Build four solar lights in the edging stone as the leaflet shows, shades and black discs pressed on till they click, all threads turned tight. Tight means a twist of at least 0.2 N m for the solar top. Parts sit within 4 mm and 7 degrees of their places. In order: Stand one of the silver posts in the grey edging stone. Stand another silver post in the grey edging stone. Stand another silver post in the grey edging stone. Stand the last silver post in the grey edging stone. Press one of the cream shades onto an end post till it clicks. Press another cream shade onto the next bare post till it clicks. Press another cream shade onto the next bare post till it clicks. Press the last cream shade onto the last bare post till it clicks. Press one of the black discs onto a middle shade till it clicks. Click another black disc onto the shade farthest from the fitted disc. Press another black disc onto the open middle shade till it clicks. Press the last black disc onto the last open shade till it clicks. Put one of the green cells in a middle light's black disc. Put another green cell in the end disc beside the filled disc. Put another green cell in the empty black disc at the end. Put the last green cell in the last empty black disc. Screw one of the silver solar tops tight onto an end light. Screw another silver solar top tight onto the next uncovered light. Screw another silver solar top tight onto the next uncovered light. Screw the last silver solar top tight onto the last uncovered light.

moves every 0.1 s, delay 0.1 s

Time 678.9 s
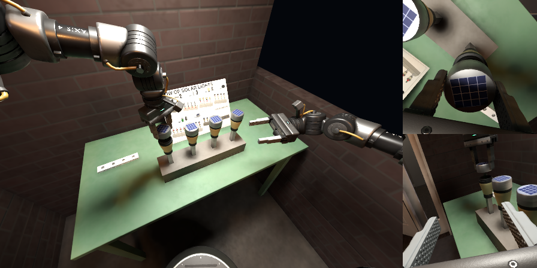C544 R547596343401509488488497599080e642572287 L463602348500600501455500411058e414515315

L500501500500453500500
L500500500500469500500
hold
hold
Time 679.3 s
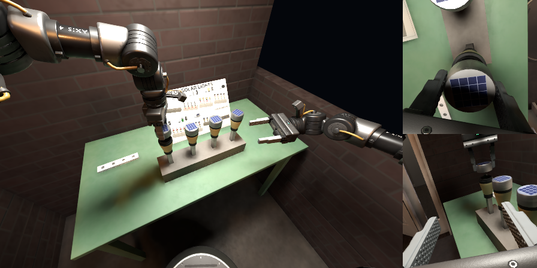C544 R547596343401509488488497599080e642573287 L463602348500600500507500400058e414515315

hold
hold
L500504499
L500506500
L499507500500499499500
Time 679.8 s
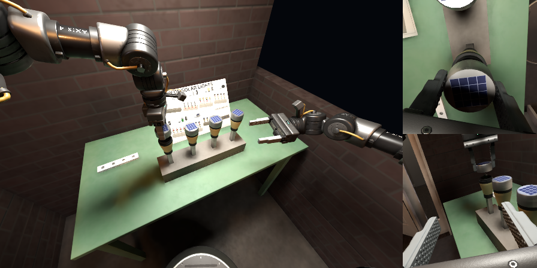C544 R547596343401509488488497599080e642573287 L463602348500600500507500400058e414516316

L499507500
L500507500
L500507500
L500507500e502500501
